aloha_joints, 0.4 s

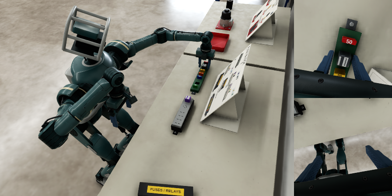R joints 131 55 -90 114 -53 110 -115, 327 -227 244, 0 0 -100, 0 -100 0, 110. L joints 88 64 -80 68 86 -97 -86, 503 499 36, 0 0 -100, 100 2 0, 47. Torso joints 257. Base. Camera 786 -803 1012, -36 63 -69, 90 42 -8
[1.532, 1.114, -1.397, 1.180, 1.506, -1.695, -1.494, 0.42, 2.286, 0.963, -1.572, 1.986, -0.933, 1.919, -2.003, 1.00, 0.257, 0.000, 0.000, 0.000]

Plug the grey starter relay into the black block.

[1.532, 1.104, -1.396, 1.166, 1.504, -1.696, -1.498, 0.00, 2.286, 0.963, -1.572, 1.986, -0.933, 1.919, -2.004, 1.00, 0.257, 0.000, 0.000, 0.000]
